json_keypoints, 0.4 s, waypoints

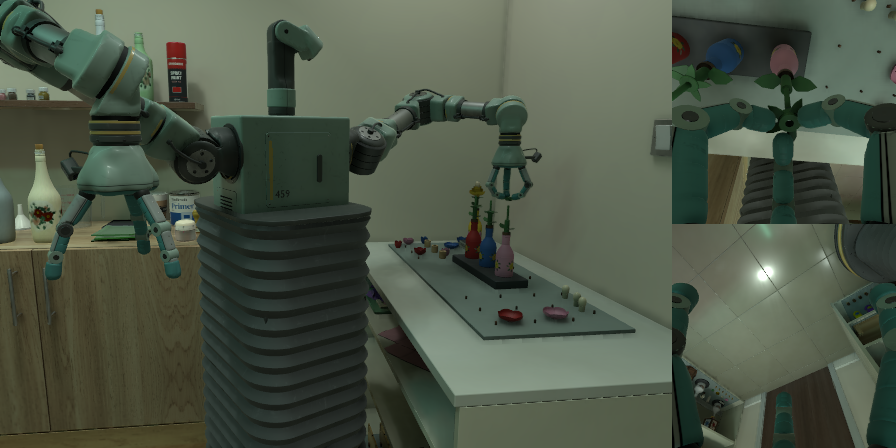R 388 -427 280, 0 0 -100, 0 100 0, 142, tips 0 -82 147, 71 41 147, -71 41 147. L 166 634 257, 2 1 -100, 98 20 2, 19, tips 0 21 133, 14 -9 132, -13 -9 132. Base. Camera 1077 -559 451, -81 55 -19, 56 83 1
{"right": {"points": [388.4, -426.8, 399.9, 388.2, -507.8, 279.8, 388.2, -345.7, 280.0], "thumb": [0.0, -81.8, 146.7], "index": [70.7, 40.8, 146.7], "middle": [-70.7, 40.8, 146.7]}, "left": {"points": [163.7, 633.1, 376.8, 185.7, 637.9, 257.3, 147.1, 630.1, 256.4], "thumb": [0.0, 21.0, 132.8], "index": [13.7, -8.7, 131.9], "middle": [-13.3, -8.6, 131.9]}, "base": [0.0, 0.0, 0.000]}

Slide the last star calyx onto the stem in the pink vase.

{"right": {"points": [387.7, -426.5, 400.4, 387.5, -507.3, 280.2, 387.5, -345.2, 280.5]}, "left": {"points": [165.5, 634.0, 344.6, 184.6, 638.1, 224.6, 146.8, 630.2, 224.5], "thumb": [0.0, 20.1, 132.4], "index": [12.2, -7.1, 131.1], "middle": [-11.8, -6.6, 131.1]}, "base": [-0.4, 0.0, 0.000]}
